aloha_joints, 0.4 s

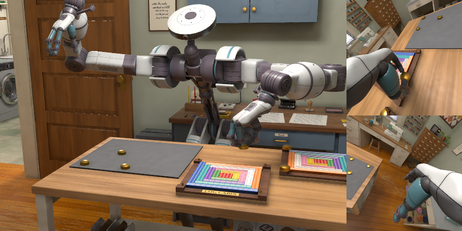R joints 130 70 -51 110 -96 103 -144, 632 -406 1258, 0 0 -100, 100 0 0, 119, tips 21 -14 152, 30 130 154, 6 130 155. L joints 121 81 -84 104 98 -57 -13, 705 461 944, 0 0 -100, -84 55 0, 14, tips 24 -34 134, 26 -80 136, 9 -56 79. Torso joints 334. Base. Camera 2043 883 1383, -86 -45 -23, -46 89 -1
[2.115, 1.416, -1.466, 1.809, 1.717, -0.998, -0.224, 0.12, 0.024, -0.034, 0.134, 0.026, -0.080, 0.136, 0.009, -0.056, 0.079, 2.269, 1.222, -0.890, 1.918, -1.675, 1.789, -2.516, 1.00, 0.021, -0.014, 0.152, 0.030, 0.130, 0.154, 0.006, 0.130, 0.155, 0.334, 0.000, 0.000, 0.000]

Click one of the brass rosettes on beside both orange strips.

[2.123, 1.438, -1.519, 1.659, 1.822, -0.987, -0.435, 0.00, 0.024, -0.039, 0.132, 0.027, -0.074, 0.133, 0.009, -0.056, 0.079, 2.273, 1.220, -0.889, 1.915, -1.675, 1.793, -2.517, 1.00, 0.021, -0.014, 0.152, 0.030, 0.130, 0.154, 0.006, 0.130, 0.155, 0.332, 0.000, 0.000, 0.000]
